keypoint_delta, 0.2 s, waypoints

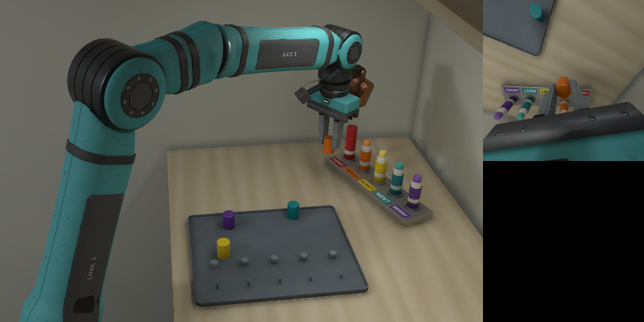R 201 691 1262, 0 100 0, -68 0 73, 26. Camera 823, 0 51 86, 100 0 0

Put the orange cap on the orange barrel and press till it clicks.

R588489553484500520520500483
